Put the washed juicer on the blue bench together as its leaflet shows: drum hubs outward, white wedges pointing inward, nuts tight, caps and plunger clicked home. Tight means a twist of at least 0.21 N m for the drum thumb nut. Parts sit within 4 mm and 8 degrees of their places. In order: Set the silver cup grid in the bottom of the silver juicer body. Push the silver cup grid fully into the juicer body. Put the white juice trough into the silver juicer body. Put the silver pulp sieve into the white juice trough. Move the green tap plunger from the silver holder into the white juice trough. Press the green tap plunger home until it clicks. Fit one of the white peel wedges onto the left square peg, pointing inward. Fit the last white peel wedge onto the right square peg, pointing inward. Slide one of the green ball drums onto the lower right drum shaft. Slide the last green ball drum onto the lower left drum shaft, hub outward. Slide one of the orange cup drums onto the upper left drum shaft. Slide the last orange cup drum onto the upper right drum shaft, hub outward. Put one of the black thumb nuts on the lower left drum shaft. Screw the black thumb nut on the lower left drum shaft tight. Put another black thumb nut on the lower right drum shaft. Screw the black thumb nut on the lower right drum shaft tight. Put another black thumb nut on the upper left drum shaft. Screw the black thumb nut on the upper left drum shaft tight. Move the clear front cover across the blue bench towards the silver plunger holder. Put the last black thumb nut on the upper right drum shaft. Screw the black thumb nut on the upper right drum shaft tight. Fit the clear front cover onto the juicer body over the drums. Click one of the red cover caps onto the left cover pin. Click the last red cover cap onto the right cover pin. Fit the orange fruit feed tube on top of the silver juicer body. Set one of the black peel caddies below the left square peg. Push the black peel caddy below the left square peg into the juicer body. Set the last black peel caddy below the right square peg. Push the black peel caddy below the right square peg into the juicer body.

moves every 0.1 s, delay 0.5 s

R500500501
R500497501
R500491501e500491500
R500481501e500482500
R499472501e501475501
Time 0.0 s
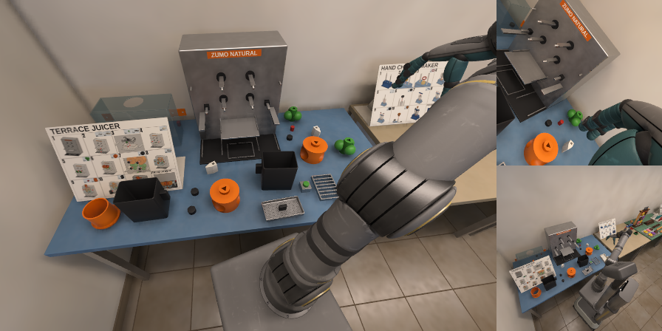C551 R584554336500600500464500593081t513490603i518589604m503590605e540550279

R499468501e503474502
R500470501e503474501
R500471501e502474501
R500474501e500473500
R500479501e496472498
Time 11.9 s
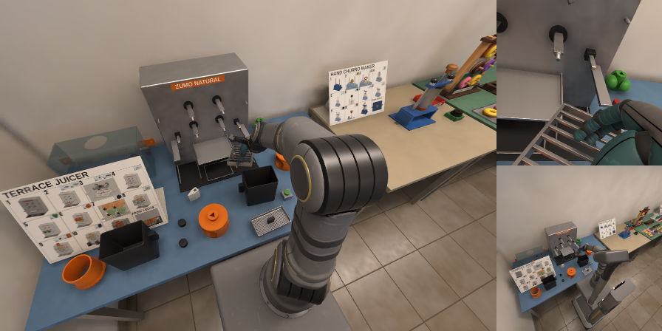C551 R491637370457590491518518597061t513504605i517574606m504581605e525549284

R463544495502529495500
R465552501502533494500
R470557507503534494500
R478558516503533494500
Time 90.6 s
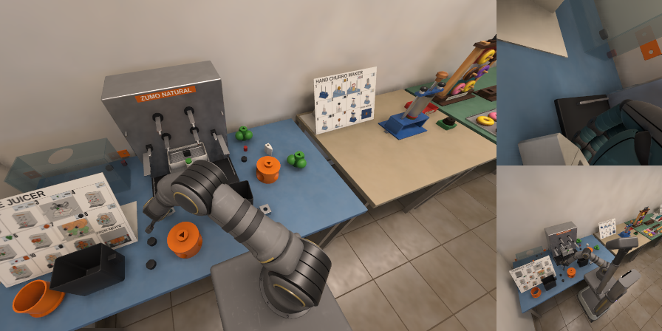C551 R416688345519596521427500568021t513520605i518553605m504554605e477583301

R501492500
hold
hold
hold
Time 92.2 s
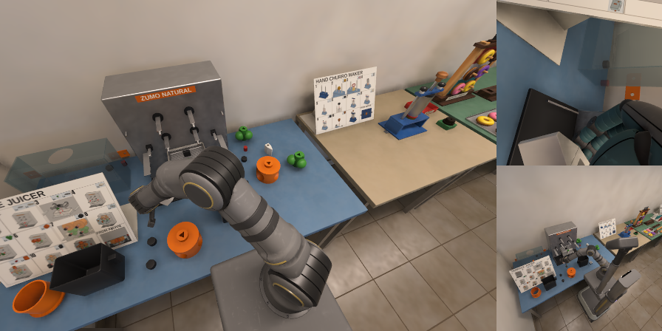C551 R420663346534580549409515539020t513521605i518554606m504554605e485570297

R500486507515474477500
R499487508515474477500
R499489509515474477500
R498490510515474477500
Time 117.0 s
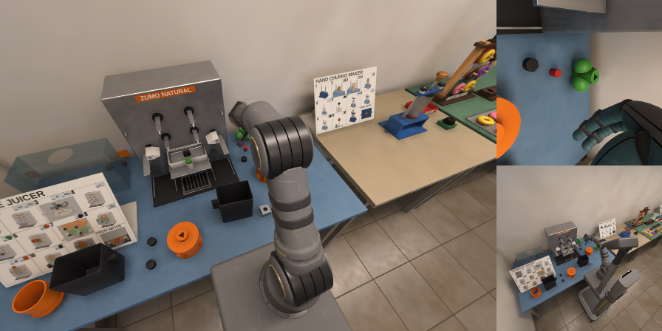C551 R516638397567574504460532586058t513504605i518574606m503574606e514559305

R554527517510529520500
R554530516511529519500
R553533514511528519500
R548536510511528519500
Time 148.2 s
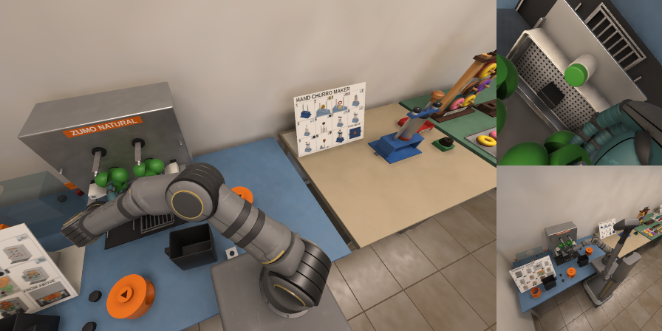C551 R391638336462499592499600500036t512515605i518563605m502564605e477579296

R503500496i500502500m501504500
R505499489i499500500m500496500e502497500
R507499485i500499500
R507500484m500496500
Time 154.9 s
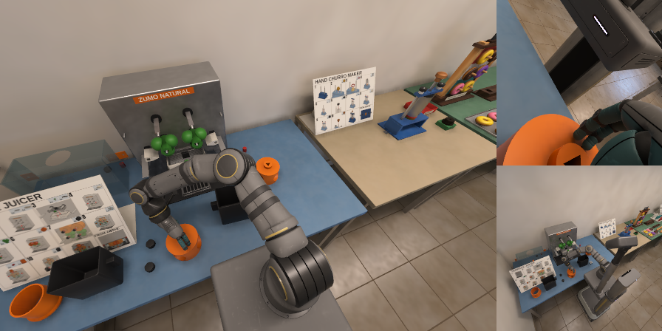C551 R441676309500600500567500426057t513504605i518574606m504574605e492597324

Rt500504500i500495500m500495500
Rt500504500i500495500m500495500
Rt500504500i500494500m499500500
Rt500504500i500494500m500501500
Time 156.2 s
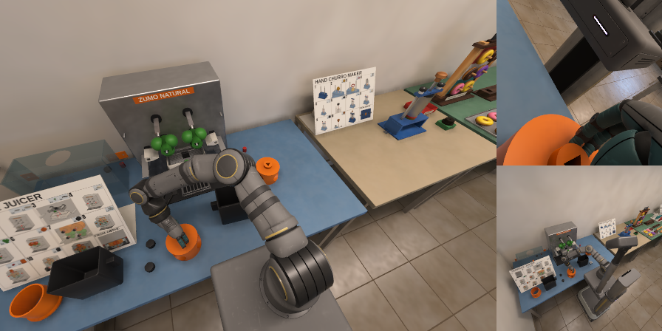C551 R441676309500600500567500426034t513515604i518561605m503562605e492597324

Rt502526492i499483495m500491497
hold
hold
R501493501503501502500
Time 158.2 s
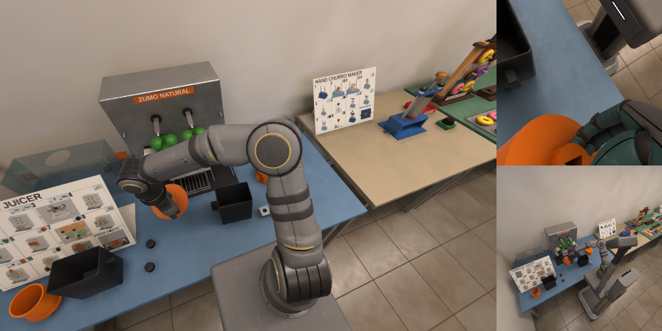C551 R438639326467572561542569442032t513517604i517561605m503562605e513560306

R495479525521504513500
R495486519517503511500
R496492515513502508500
R498496509508501506500t501524493
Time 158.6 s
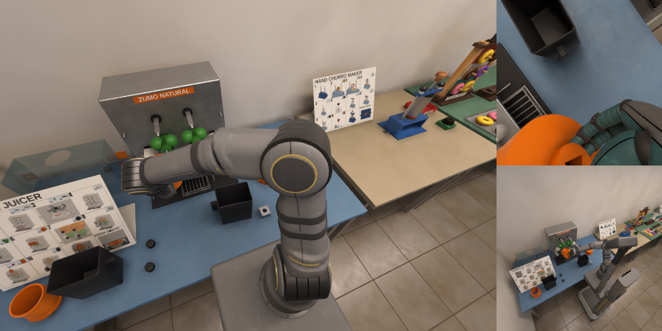C551 R436624338461538584521592468032t513517604i517561605m503562605e517552292

R499498505
hold
hold
R501499501501500500500
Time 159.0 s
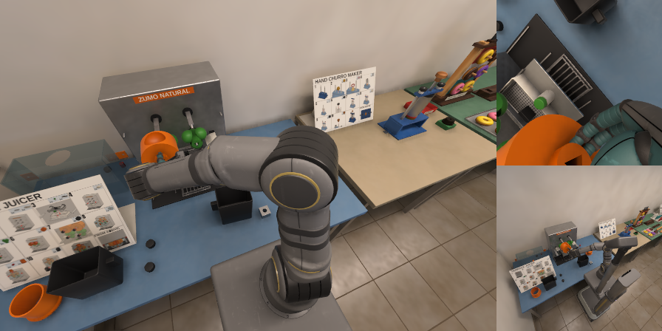C551 R434615347461509592505600492032t513517604i517561605m503562605e516551287

hold
hold
hold
R500499504502503500500
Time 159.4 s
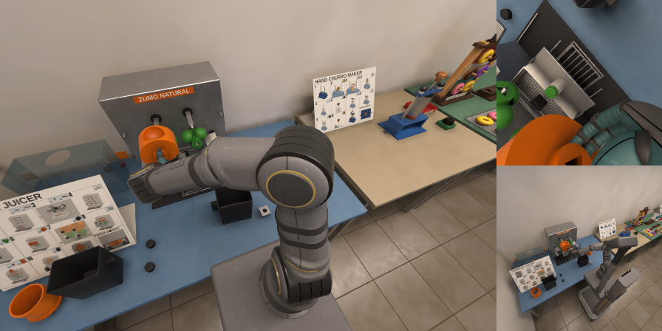C551 R433614349462501592500600498032t513517604i517561605m503562605e516551288

R499499506503505500500
R498499507503505500500
R499499506
R500499506
R500499506
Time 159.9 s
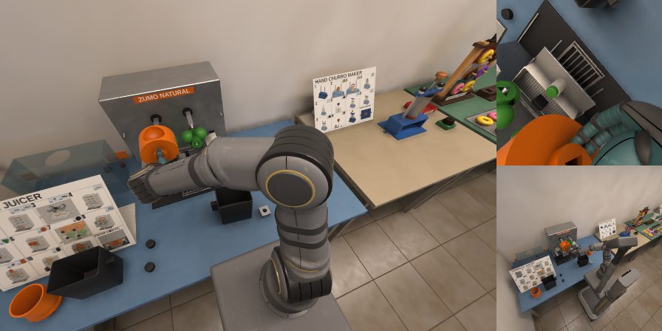C551 R433614349462501592500600499032t513517604i517561605m503562605e516551288

R498498507
R497499508
R497499509
R498499510
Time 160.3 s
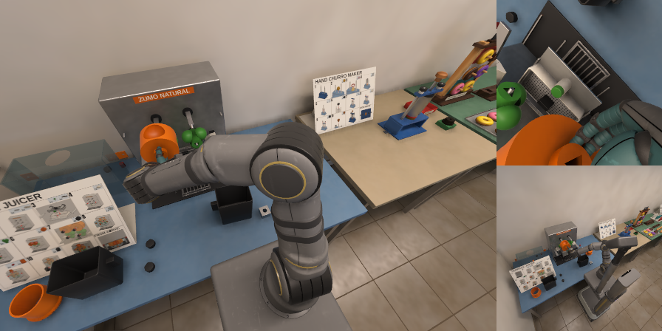C551 R433614351466499594501600502032t513517604i517561605m503562605e514552291

R498499510
R498498510
hold
hold
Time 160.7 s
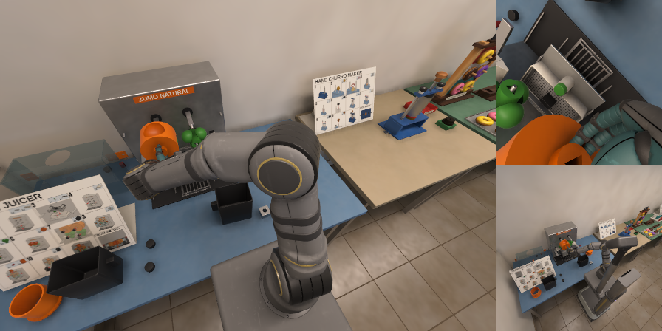C551 R432614353467499594501600502032t513517604i517561605m503562605e513553293

hold
R501499501
hold
hold
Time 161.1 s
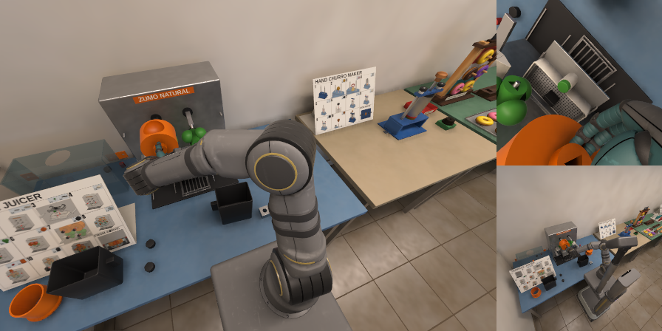C551 R431614356467499594501600502032t513517604i517561605m503562605e512554295

R498499509
R495499517e497507516
R492499524
R491499526
R491499526
R492499526
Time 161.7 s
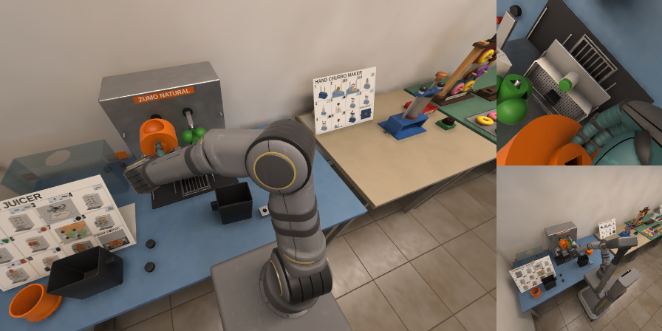C551 R431614357466499594501600502032t513517604i517561605m503562605e512555296

R492499527
R492498526
R494498520
R497498513
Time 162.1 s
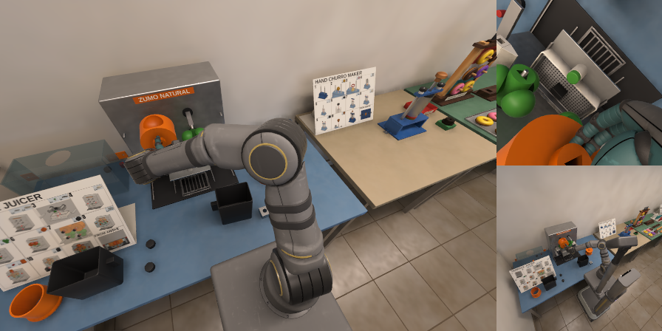C551 R428615364467499594501600501032t512517604i517561605m503562605e511558301

R499499508
R500498505
hold
hold
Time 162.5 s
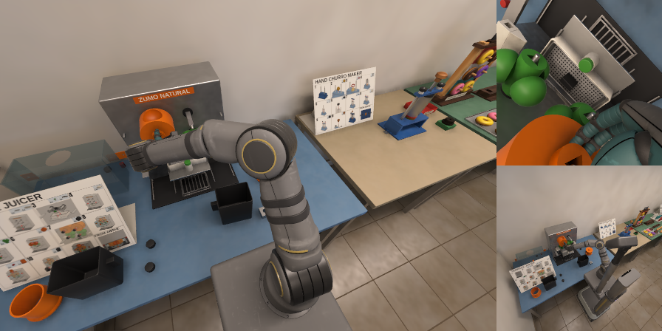C551 R425615373466499594501600501032t512517604i517561605m503562605e508561306

hold
R501499501t501513497i500491498m501495499
Rt500501500i500499500m500499500
Rt500499500i500501500m500501500
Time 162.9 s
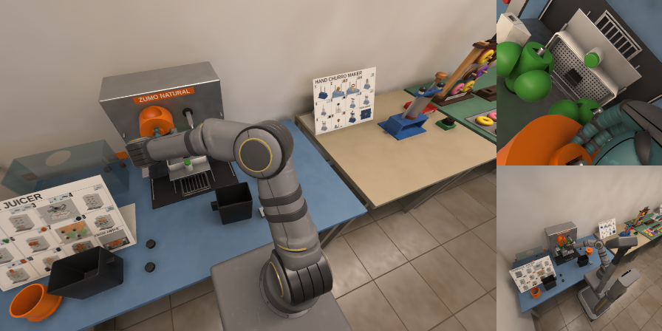C551 R424615375466499594501600502032t512517604i517561605m503562605e507563308

Rt500498500i500501500m500501500
Rt500498500i500501500m500502500
R502500501t500497500i500502500m500502500
Rt500492500i500508500m500509500
Rt501493500i500510500m501510500
Ri500510500m501510500
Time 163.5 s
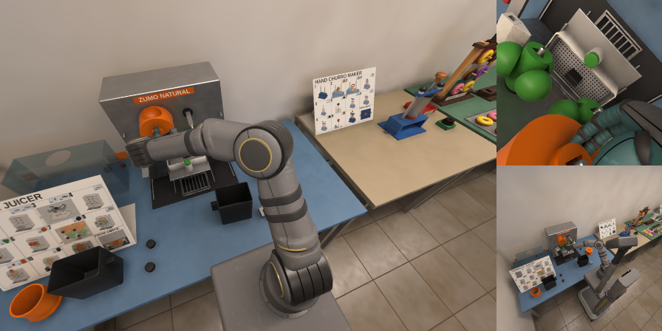C551 R424615375466498594500600502036t512515604i518563605m502564605e507563308

R501500500i500504500m501507500
R502500495i500498500m501505501
R504500489m501502501
R506499485m500496500
R507499484m500493500
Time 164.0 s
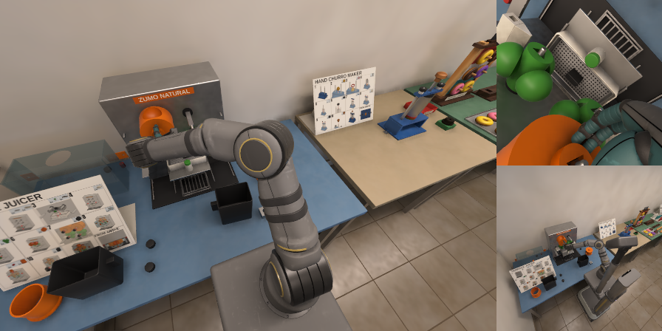C551 R424615375466498594500600502050t512509604i518571605m503572605e507563308

R506499489
hold
R502500498
hold
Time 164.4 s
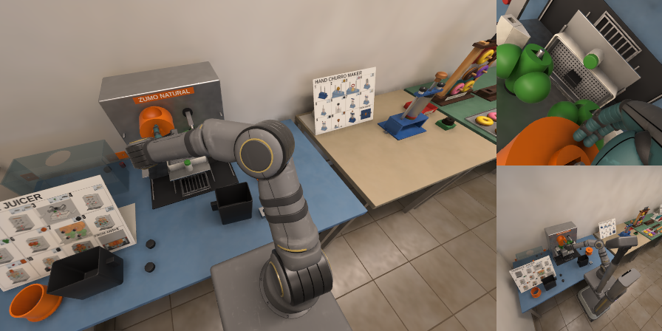C551 R424615374466498594500600502056t513507604i518573605m504579605e508562307

hold
hold
R506501499497508506500t500497500i500502500m500503500
R511502497494515512500
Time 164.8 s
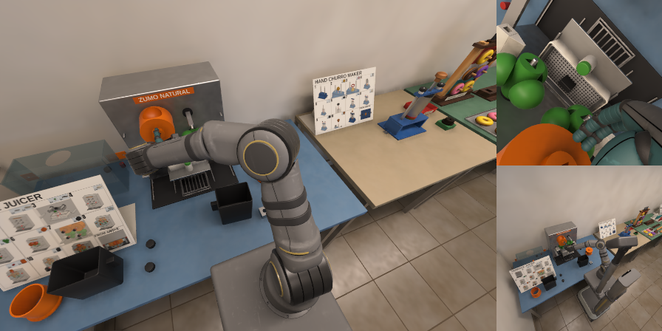C551 R426615370466498594500600502053t513507604i518572605m504572605e509560305

R519505497492522517500i500502500
R526507499492526520500t500499500e504499499
R531510502492528521500
R534511505492529522500
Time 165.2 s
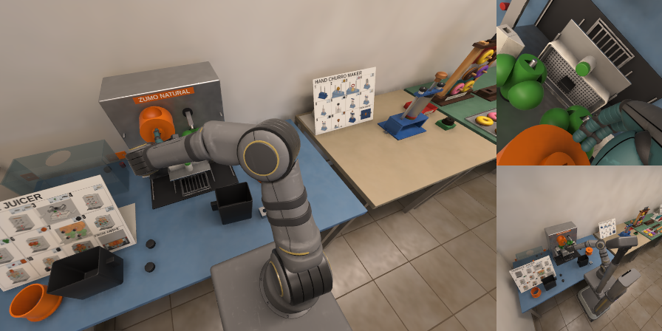C551 R426615369467498594500600502053t513507604i518572605m504572605e509560304

R536512506493529522500
R537512507494530522500
R537514507494530522500
R537514508495530522500
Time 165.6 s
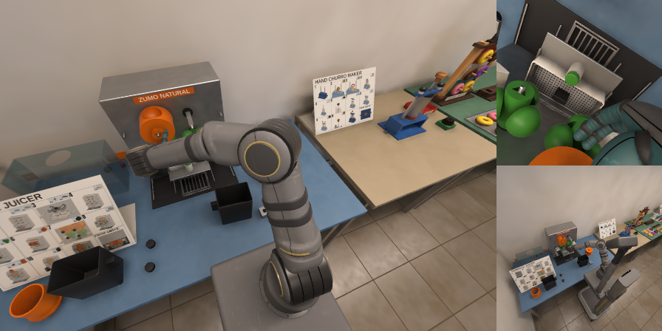C551 R433616369491502600481598496058t513504604i518574605m504575605e509559304

R537515508496530522500
R538515509497530522500
R537515509497531522500
R537515510498531522500
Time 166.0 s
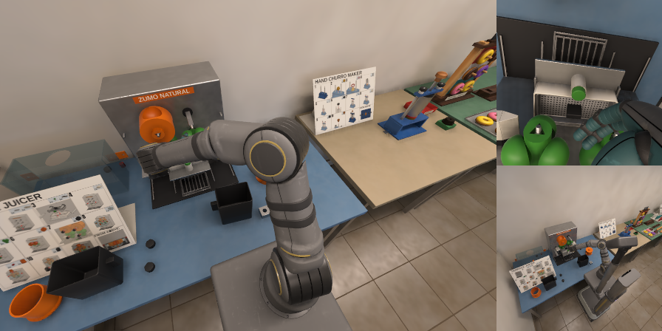C551 R446621370522512597456590499058t513504604i518574605m504575605e512558303

R537515510499531521500
R537515510499531521500e509500504
R536515510500531521500e510501505
R536515511501531521500
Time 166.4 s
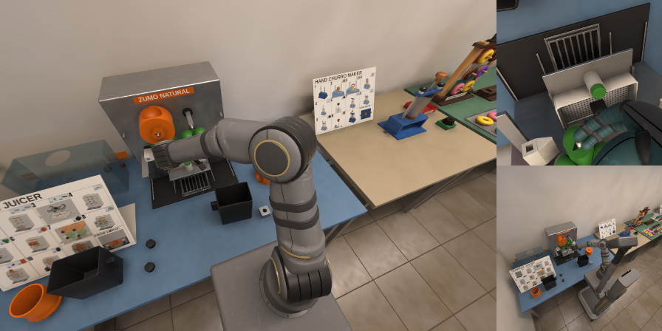C551 R459626373549525584437576514058t513504604i518574605m504575605e514557302

R535515511502531520500
R535515511502531520500
R534515511503532520500
R534515511503532520500
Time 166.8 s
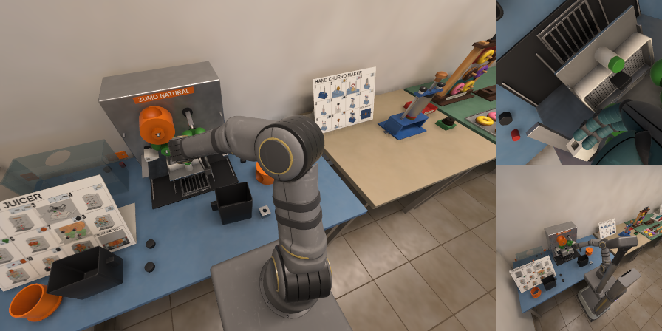C551 R471632375567540562429560537058t513504604i518574605m504575605e516557303

R533515512504532519500
R533515512505532519500
R532515512506532518500
R532514512506532518500
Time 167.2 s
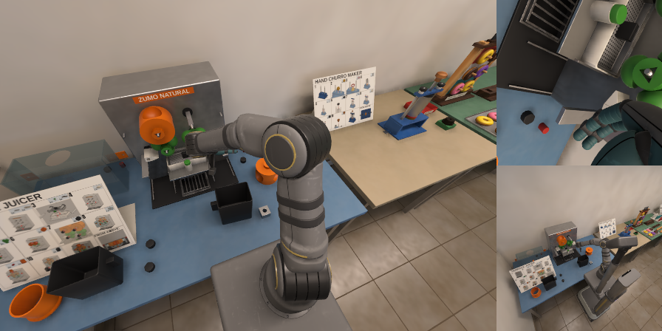C551 R483637378574556538435543563058t513504604i518574605m504575605e519558304

R531514512507532517500
R531514512507533517500
R530515512508533517500e509507511
R529514512508533516500
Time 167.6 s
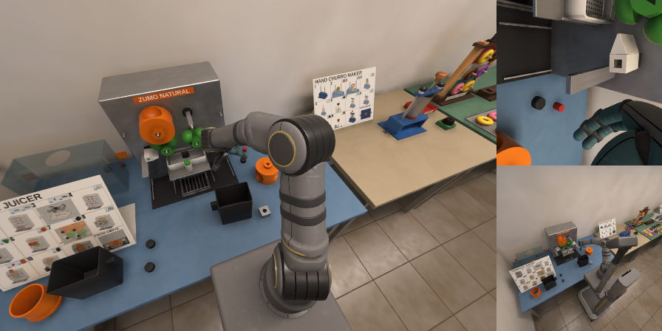C551 R493643381569571514455527585058t513504604i518574605m504575605e521558306

R528514512509532516500
R527513512509532515500
R526514512509533514500
R525513512510533514500
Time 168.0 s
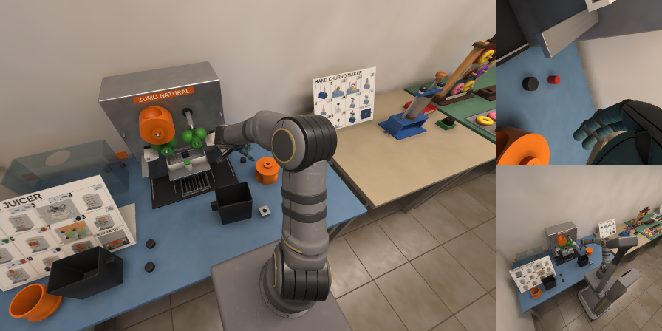C551 R503648384555583496486514598058t513504604i518574605m504575605e523560309

R523513512510533513500
R522512511511533513500
R520513510511533512500
R518512509511533511500e504511511
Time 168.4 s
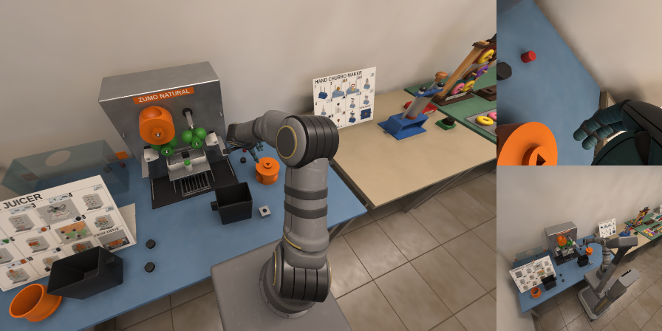C551 R511653387536592488521505598058t513504604i518574605m504575605e526563312

R514512508512533511500
R510512506511531510500
R507509504508523507500
hold
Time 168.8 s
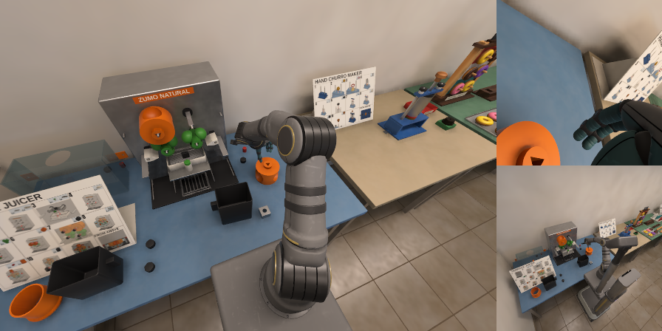C551 R518658391517598488556500583058t513504604i518574605m504575605e527566316

hold
R500500500
hold
hold
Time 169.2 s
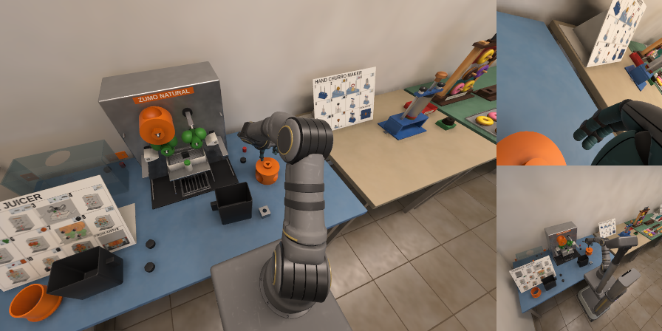C551 R522662394502600497582500557058t513504604i518574605m504575605e527569319

hold
hold
R499500499
hold
hold
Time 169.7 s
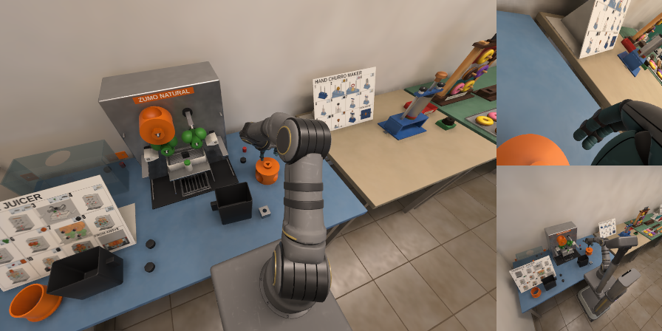C551 R523663394500600500586500551058t513504604i518574605m504575605e527570320

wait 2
R499512499500497500500
R499524499500495500500
R499532499500495500500
R500532500
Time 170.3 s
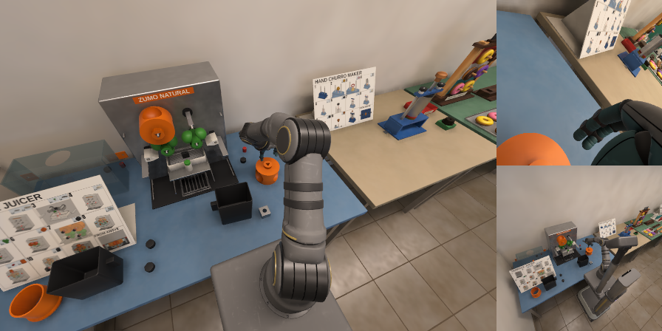C551 R522663394500600500586500551058t513504604i518574605m504575605e527570320

R500526500
R500519500
R500511500
hold
R500502500
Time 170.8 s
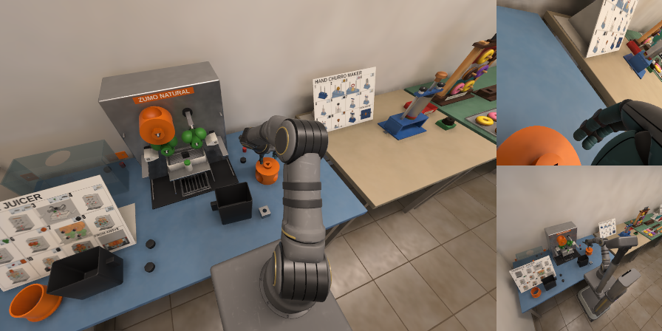C551 R522669394500600500584500555058t513504604i518574605m504575605e526572322

hold
Rm499500500
hold
Rt500506500i500495500m500495500
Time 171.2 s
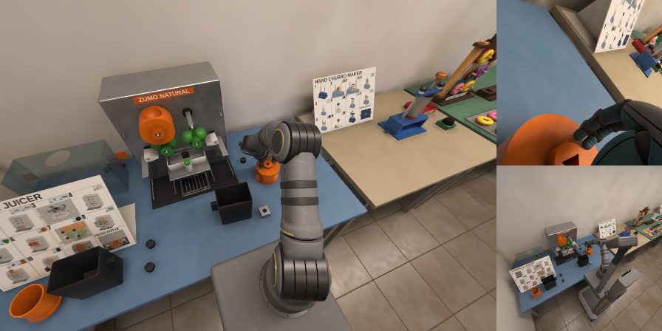C551 R522676394500600500583500556058t513504604i518574605m504575605e525576324

Rm500495500
Rt500506500i500495500m500495500
Rt500505500i500495500m500495500
Rt500505500i500495500m500495500
Ri500495500m500495500
Rt500504500i500495500m500495500
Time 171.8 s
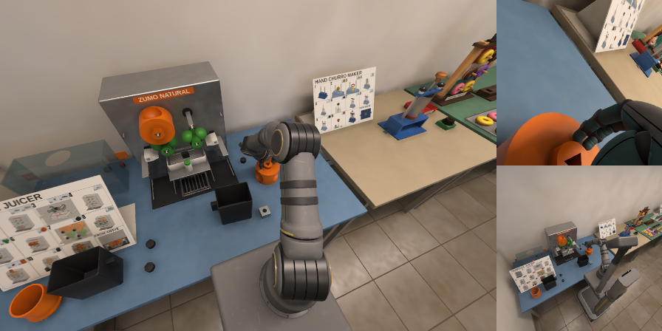C551 R522677394500600500583500556053t513507604i518572605m503573605e525576325

Rt500504500i500495500m500495500
Ri500500499m500495500
Rt500499500i500499500m500501500
Rt500509499i500493499m500498500
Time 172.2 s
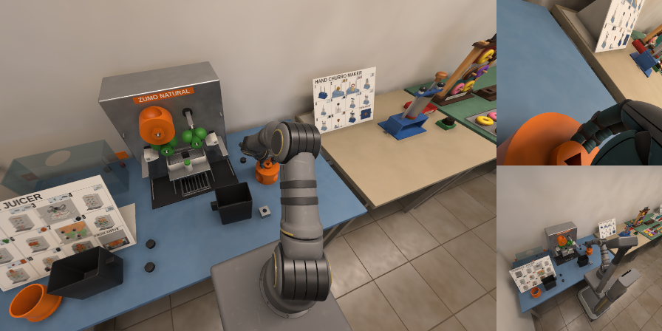C551 R522677394500600500583500556041t513513604i518566605m504568605e525576325

Rt501519495i499486497m500494498
Rt502526492i499481495m500491497
hold
R500495500t502525492i500481495m500490497
R501485500t502521494i500483496m501492498
R501481500e506491493
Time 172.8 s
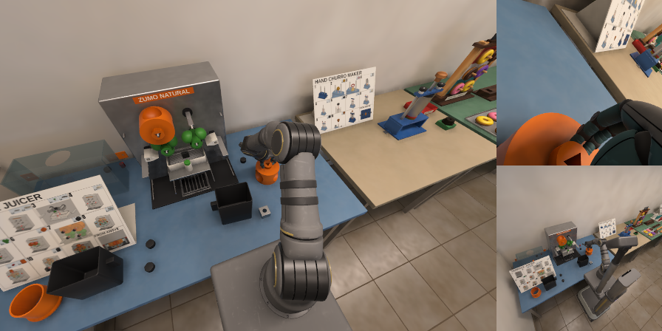C551 R522677394500600500583500556035t513516604i518563605m503564605e525576325

R501484500t502524493i499482496m501491498
R501491500t502526492i499482495
hold
R500497500
hold
